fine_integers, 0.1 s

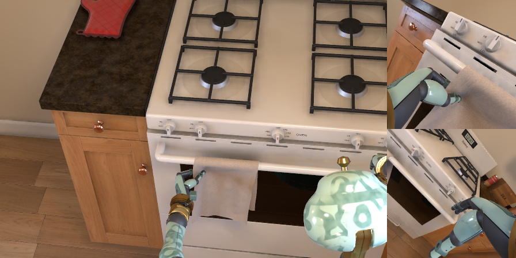R 444 -97 939, 0 0 -100, 100 0 0, 81, tips 13 -10 103, 18 89 104, 3 90 105. L 576 366 749, 76 -63 -18, -64 -77 0, 0, tips 14 -34 105, 19 -43 106, 4 -37 105. Camera -563 149 2215, 66 13 -74, 14 -99 -5
44398,-9686,93909,22218,22207,-39,8060,1258,-1032,10331,1784,8896,10429,337,8961,10529,57570,36554,74933,20068,-7259,16666,0,1395,-3357,10517,1863,-4262,10570,351,-3741,10465

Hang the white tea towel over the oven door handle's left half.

44417,-9686,93902,22217,22206,-20,8060,1258,-1031,10331,1785,8896,10429,337,8960,10529,57575,36537,74822,20080,-7259,16647,1634,1295,-2021,10460,1814,-5928,10623,350,-5819,10561
